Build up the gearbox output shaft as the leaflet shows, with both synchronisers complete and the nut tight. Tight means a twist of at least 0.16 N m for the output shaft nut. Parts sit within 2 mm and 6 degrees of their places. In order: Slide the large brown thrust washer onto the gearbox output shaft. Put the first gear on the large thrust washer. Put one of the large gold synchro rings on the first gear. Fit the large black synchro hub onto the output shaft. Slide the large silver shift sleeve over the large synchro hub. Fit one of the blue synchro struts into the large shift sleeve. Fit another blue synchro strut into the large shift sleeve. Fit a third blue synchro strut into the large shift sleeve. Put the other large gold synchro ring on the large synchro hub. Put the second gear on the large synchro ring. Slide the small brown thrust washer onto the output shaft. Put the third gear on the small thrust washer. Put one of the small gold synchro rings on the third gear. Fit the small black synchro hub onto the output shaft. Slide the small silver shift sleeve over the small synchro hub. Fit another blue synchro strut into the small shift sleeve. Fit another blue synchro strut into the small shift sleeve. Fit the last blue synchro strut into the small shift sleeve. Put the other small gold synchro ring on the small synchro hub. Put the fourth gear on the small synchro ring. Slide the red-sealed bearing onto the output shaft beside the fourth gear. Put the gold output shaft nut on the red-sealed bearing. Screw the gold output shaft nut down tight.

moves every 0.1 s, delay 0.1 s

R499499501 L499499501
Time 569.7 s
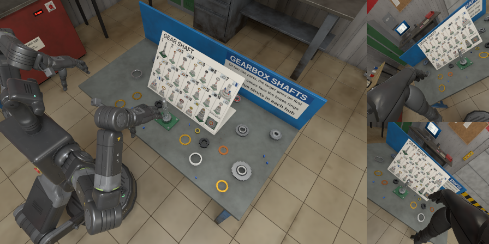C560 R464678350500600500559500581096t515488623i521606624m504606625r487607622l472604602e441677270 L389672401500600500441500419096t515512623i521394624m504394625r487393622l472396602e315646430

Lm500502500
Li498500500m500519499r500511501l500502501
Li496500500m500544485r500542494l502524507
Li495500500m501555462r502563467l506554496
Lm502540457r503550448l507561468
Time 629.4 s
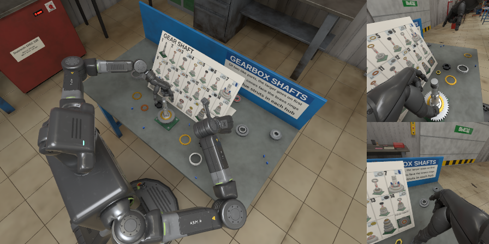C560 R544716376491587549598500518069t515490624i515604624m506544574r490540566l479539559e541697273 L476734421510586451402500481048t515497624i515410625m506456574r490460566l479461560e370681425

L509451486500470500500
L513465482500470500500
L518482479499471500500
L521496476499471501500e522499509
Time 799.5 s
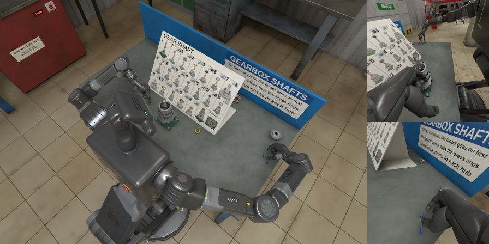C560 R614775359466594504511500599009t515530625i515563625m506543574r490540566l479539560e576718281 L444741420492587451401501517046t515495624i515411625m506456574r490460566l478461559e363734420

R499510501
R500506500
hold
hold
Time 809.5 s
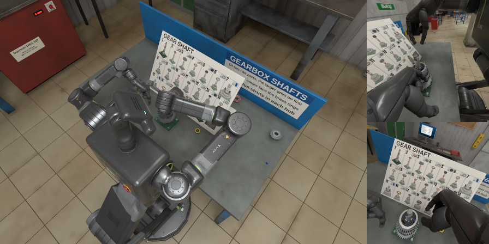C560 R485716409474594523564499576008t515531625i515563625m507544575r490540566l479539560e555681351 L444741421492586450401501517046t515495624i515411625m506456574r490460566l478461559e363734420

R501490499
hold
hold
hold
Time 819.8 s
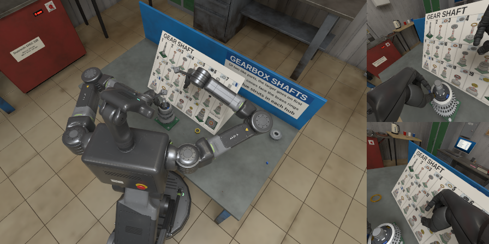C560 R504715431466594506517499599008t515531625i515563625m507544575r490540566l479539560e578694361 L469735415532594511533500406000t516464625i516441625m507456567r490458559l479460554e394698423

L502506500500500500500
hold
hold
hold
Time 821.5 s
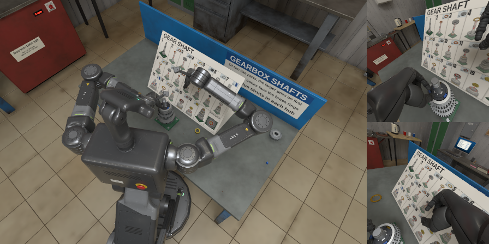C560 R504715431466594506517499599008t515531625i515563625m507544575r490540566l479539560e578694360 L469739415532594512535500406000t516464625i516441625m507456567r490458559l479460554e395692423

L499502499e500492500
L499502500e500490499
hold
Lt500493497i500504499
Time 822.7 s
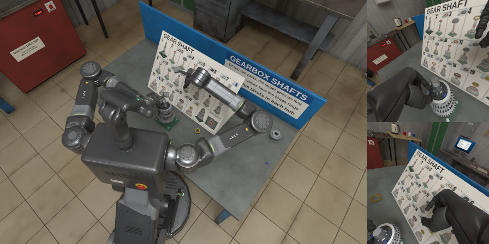C560 R504715431466594506517499599008t515531625i515563625m507544575r490540566l479539560e578694360 L469740415532594512535500406002t515465624i516439626m507456567r490458559l479460554e395689423

Lt500502500
Lt500503500i500499500m500500502r500500502l500500502
Ll500501504
Lm500500502
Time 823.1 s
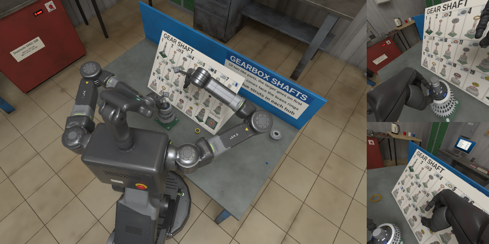C560 R504715431466594506517499599008t515531625i515563625m507544575r490540566l479539560e578694360 L469740415532594512535500406006t515468624i516437626m507456568r490458561l478460556e395689423

Lm500500502r500500502l501501503
Lm500500502r500500502
Lt500501501m500500502r500500502l500500502
Lm500500502r500500502l500500501
Lm500500502
Re498510504 Lm500500502r500501501
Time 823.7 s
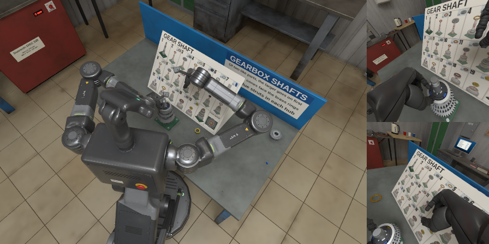C560 R504715431466594506517499599008t515531625i515563625m507544575r490540566l479539560e578694360 L469740415532594512535500406007t515469625i516437626m507456571r490459565l478461560e395689423

Re496523508 Lm500500502r500501501
Re493530511 Lm500500502
Re490531512 Lr500501501
Re488533513
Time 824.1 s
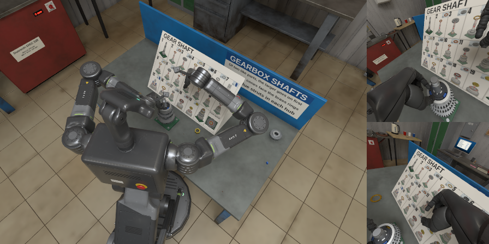C560 R504715431466594506517499599008t515531625i515563625m507544575r490540566l479539560e576704364 L469740415532594512535500406007t515469625i516437626m507457574r490460566l478461560e395689423

R498499499e485534514
R498499499e482534515
Re480534515
Re477534515
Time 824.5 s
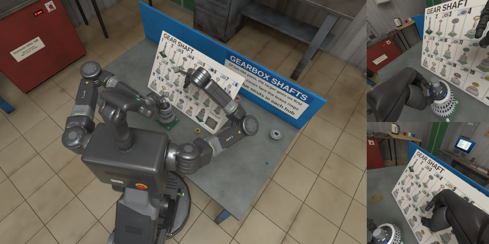C560 R504715431466594506517499599008t515531625i515563625m507544575r490540566l479539560e569718370 L469740415532594512535500406007t515469625i516437626m507456574r490460566l478461560e395689423

Re473533516
Re469532516
Re467530516
Re474521512
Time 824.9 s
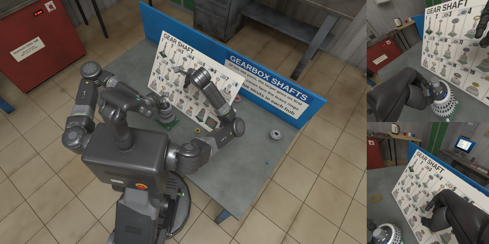C560 R504715431466594506517499599008t515531625i515563625m507544575r490540566l479539560e557731376 L469740415532594512535500406007t515469625i516437626m507456574r490460566l478461560e395689423

hold
hold
hold
R505502494500499499500t500499499i500501500e511498491 L498491499e499487499
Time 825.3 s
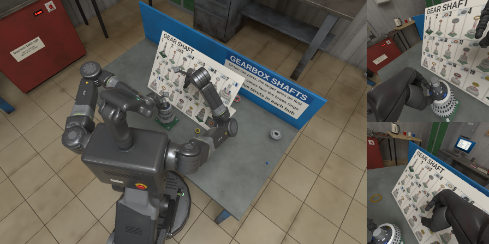C560 R504715431466594506517499599008t515531625i515563625m507544575r490540566l479539560e554733377 L469740415532594512535500406007t515469625i516437626m507456574r490460566l478461560e395689423

R511505487500498499500e523496480 L495483498500499500500e496475497
R520509479500497499500t500499500e535494465 L487477497e488469495
R527512472500495499500e543491450 L480478497500501500500e478468493
R534516465500494498500e545492436 L475486505500505500500e461479492
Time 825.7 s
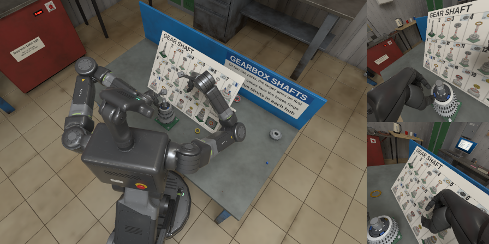C560 R511719424467594505513499599009t515530624i515564625m507544575r490540566l479539560e567731365 L465733415532594512535500406007t515469625i516437626m507456574r490460566l478461560e391678421

R538519460499493498500e538496426 L471496516500510500500e446495492
R538519460499493498500e524504428 L468505527500515500500e431516489
R537518462500493498500e513507431 L465509534500517500500e424524482
R536519464500493497500e506509435 L463512537500518500500e426524474
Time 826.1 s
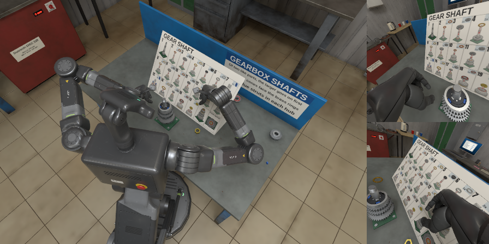C560 R528727409470595502503499600009t515530625i515564625m507544575r490540566l479539560e578732336 L453734424533594506518499402007t515469625i516437626m507456574r490460566l478461560e365681416

R536518465499493497500e498513443 L464510537500518500500
R539518465499493497500e487523453 L466509535501517500500
R543520463499493498500e481527455 L469509533501516499500
R546523461499493497500e477527459 L474508528501514499500
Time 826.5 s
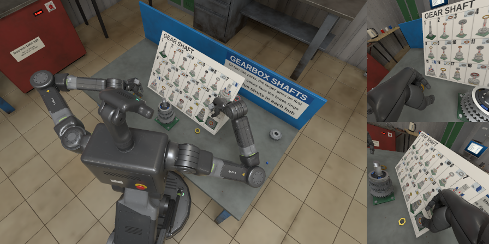C560 R543734395473596499493499600009t515530625i515564625m507544575r490540566l479539560e575740315 L440738437534594498494500400007t515469625i516437626m507456574r490460566l478461560e343687403

R548524461499493497500 L480506521500510500500
R549523462499493497500e480515467 L488503513500507500500
R550523463499492497500e486505467 L494501506
R550523464499492497500e491496467
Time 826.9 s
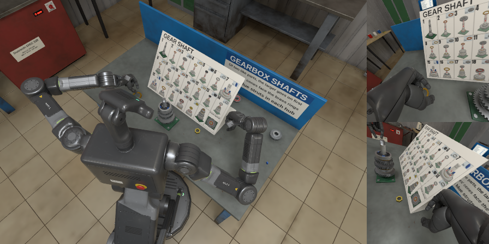C560 R563743380477597497483499599009t515530625i515564625m507544575r490540566l479539560e567746300 L434740443534594494483499401007t515469625i516437626m507456574r490460566l478461560e337689398

R550523465500492498500e494492471
R550523467500493498500e496491478
R551523468500493497500e501485480
R551522469500492496500e505484486
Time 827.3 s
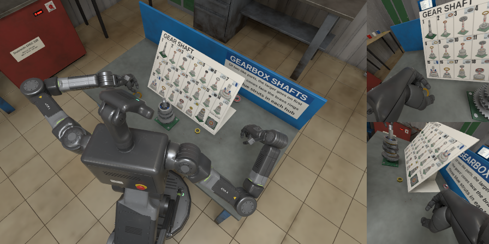C560 R584753366480598496473499596009t515530625i515564625m507544575r490540566l479539560e566742290 L434740443534594494483500401007t515469625i516437626m507456574r490460566l478461560e337689398

R552521469500492496500
R552521471500492497500
R552521472500492497500
R548519476500493497500
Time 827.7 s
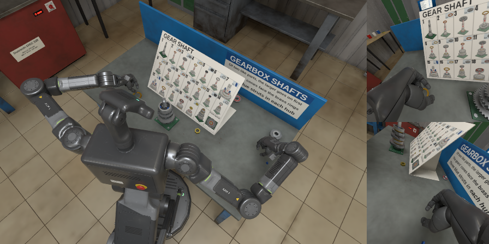C560 R606762354484599494463499593009t515530625i515564625m507544575r490540566l479539560e569737290 L434740443534594494483500401007t515469625i516437626m507456574r490460566l478461560e337689398

R542516480500494497500
R533513484500495498500
R523509489500496498500
R514505494
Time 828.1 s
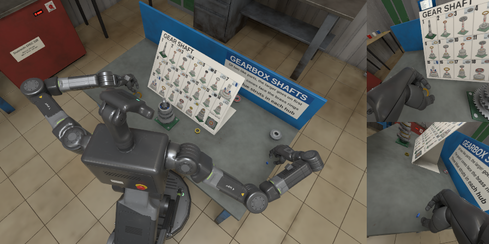C560 R620768347486599494456499590009t515530625i515564625m507544575r490540566l479539560e575732294 L434740443534594494483500401007t515469625i516437626m507456574r490460566l478461560e337689398

R506501498
hold
hold
hold
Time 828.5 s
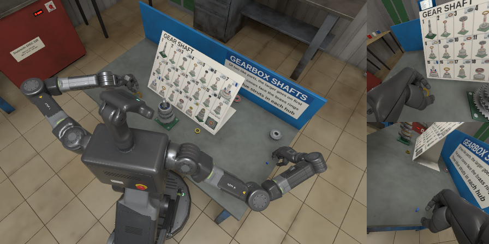C560 R622768347487599494456500590009t515530625i515564625m507544575r490540566l479539560e575731295 L434740443534594494483500401007t515469625i516437626m507456574r490460566l478461560e337689398

hold
R499499502 L500500502
L500501502
hold
hold
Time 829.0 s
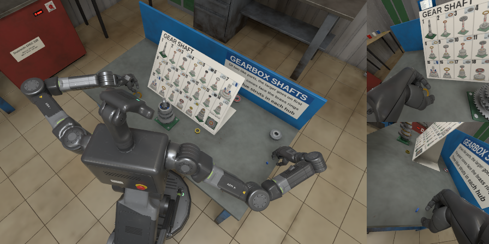C560 R622768347487599494456500590009t515530625i515564625m507544575r490540566l479539560e575731295 L434740443534594494483500401007t515469625i516437626m507456574r490460566l478461560e337690398

hold
R494503502500503500500
R489508504500507500500
R485513505500510500500
R484515505500511500500
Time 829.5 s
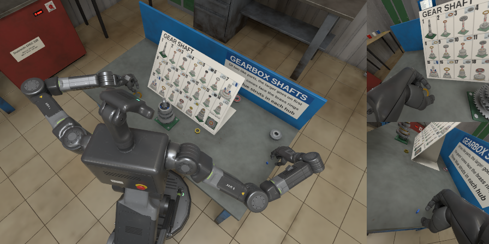C560 R619771348487599495462500592009t515530625i515564625m507544575r490540566l479539560e572735293 L434740443534594494483500401007t515469625i516437626m507456574r490460566l478461560e337690398

R488516504500508500500
R493516503
R497513502
R499508501
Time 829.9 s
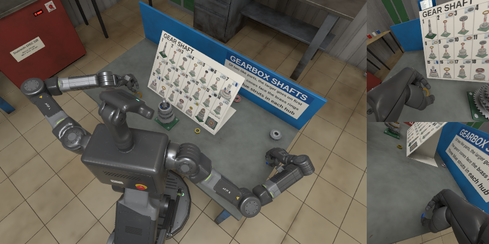C560 R615777349487599496470500595009t515530625i515564625m507544575r490540566l479539560e568740291 L434740443534594494483500401007t515469625i516437626m507456574r490460566l478461560e337690398

R499503501
hold
hold
Rt500504500i500499501
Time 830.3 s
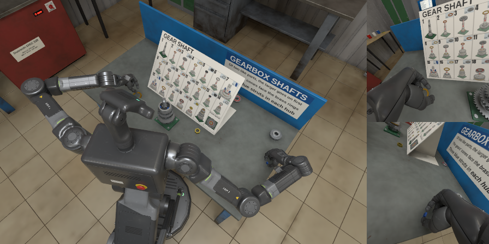C560 R615779349487599496470500595009t515530625i515564625m507544575r490540566l479539560e567740291 L434740443534594494483500401007t515469625i516437626m507456574r490460566l478461560e337690398

Rt500506500i500496501
Ri500495500
Rt500505500i501493500
Rt500505500i501493500
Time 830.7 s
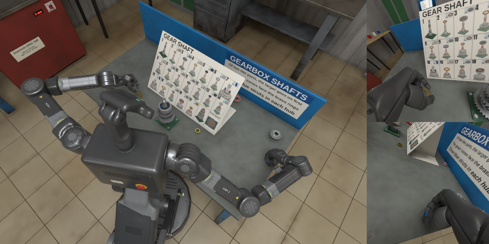C560 R615779349487599496470500595002t515535625i515560626m507544575r490540566l479539560e567740291 L434740443534594494483500401007t515469625i516437626m507456574r490460566l478461560e337690398

Rt500503499i501496499m500500499
Rt501506497i501494497m500500497r500501498l500501498
Rr500500497l501500497
Rt501509498i501492498m500500497l501500497
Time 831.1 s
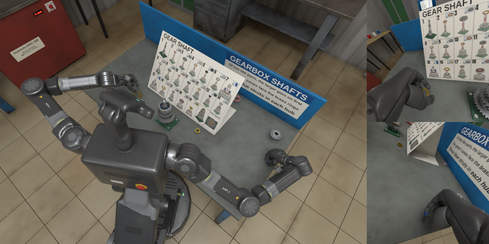C560 R615779349486599496470500595001t515535624i516558626m507544572r490541564l479539558e567740291 L434740443534594494483500401007t515469625i516437626m507456574r490460566l478461560e337690398

Rm500500497r500500497l500500497
hold
Ri501491497m500500497r500500497l500501498
hold
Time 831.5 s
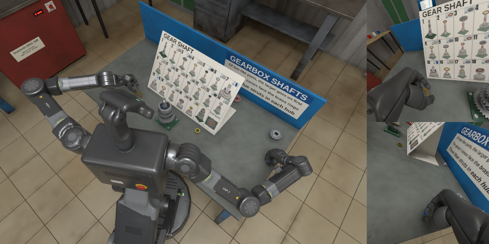C560 R615779349487599496470500595000t515536625i516559626m507544569r490540561l478539555e567740291 L434740443534594494483500401007t515469625i516437626m507456574r490460566l478461560e337690398

Rm500500497r500501498l500501499
R500498500
R500495500e501496497
R499491501
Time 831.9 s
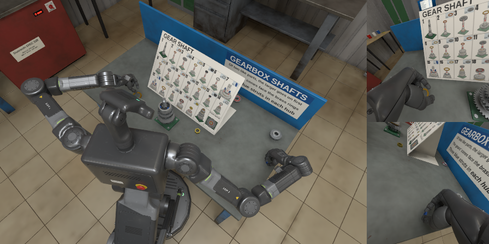C560 R615779349486599496470500595000t515536625i516558626m507544566r490541559l478540554e568740290 L434740443534594494483500401007t515469625i516437626m507456574r490460566l478461560e337690398

R498486502
R493480506500498500500
R485475513500496500500
R475470522500493500500
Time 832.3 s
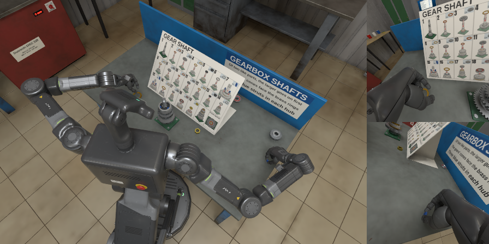C560 R613772352487599496467500595000t515536625i516558626m507544566r490541559l478540554e569738290 L434740443534594494483500401007t515469625i516437626m507456574r490460566l478461560e337690398

R467467529500491500500
R461465535500489500500
R458464537500488500500
R458464537500488500500
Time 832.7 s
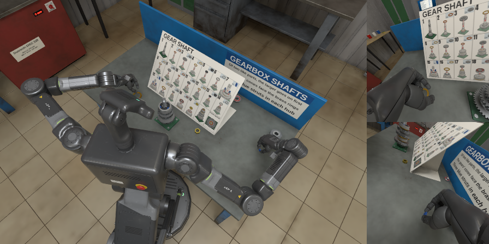C560 R598758364488599494454500589000t515536625i516558626m507544566r490541559l478540554e571737293 L434740443534594494483500401007t515469625i516437626m507456574r490460566l478461560e337690398

R457464537500488500500e516482515
R455465537500488501500
R453467537501488501500
R452470536501488501500
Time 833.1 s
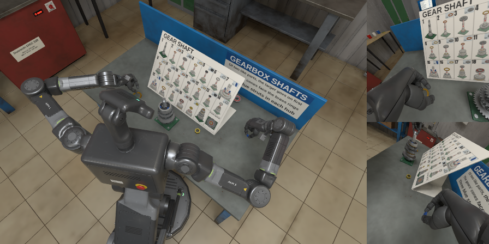C560 R580745378490599491440501580000t515536625i516558626m507544566r490541559l478540554e578728300 L434740443534594494483500401007t515469625i516437626m507456574r490460566l478461560e337689398

R450474535501488501500
R448477534500488501500e520452521
R445479534501487500500 L499499500
R444482532501488500500
